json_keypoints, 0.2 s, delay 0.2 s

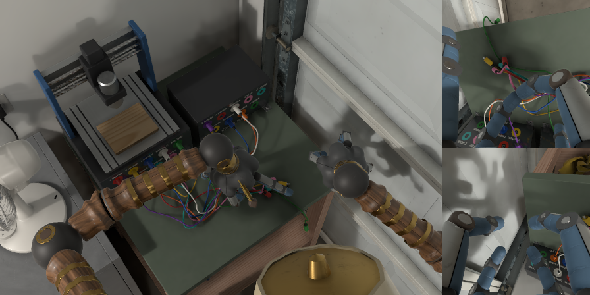R 704 -237 972, 62 -14 -77, 29 96 6, 62, tips 0 -41 179, 41 0 179, 0 41 179, -40 0 179. L 659 30 953, 14 -27 -95, -91 35 -23, 0, tips 0 14 162, 125 0 174, 0 -2 162, -125 0 173. Base. Camera 4 114 2301, 50 -2 -87, -9 -100 -3
{"right": {"points": [629.2, -220.2, 1064.3, 691.9, -276.1, 969.3, 715.4, -198.1, 974.0], "thumb": [0.0, -40.5, 179.4], "index": [40.8, 0.1, 179.0], "middle": [0.1, 40.7, 179.0], "ring": [-40.4, 0.1, 179.1]}, "left": {"points": [642.9, 61.7, 1067.7, 650.3, 33.1, 951.0, 668.5, 26.2, 955.6], "thumb": [0.0, 14.2, 162.0], "index": [124.8, -0.1, 173.7], "middle": [0.0, -2.4, 162.0], "ring": [-124.5, -0.2, 173.3]}, "base": [0.0, 0.0, 0.000]}

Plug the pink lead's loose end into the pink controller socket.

{"right": {"points": [629.6, -220.3, 1063.8, 692.0, -276.5, 968.8, 715.7, -198.0, 973.4], "thumb": [0.0, -39.7, 178.7], "index": [40.8, 0.1, 178.9], "middle": [0.1, 41.2, 179.4], "ring": [-40.6, 0.2, 179.2]}, "left": {"points": [631.3, 87.0, 1093.2, 646.3, 44.7, 981.4, 664.7, 39.7, 987.6], "thumb": [0.0, 7.2, 156.9], "index": [129.0, 0.0, 170.1], "middle": [0.0, 7.4, 153.9], "ring": [-120.5, -0.2, 175.3]}}
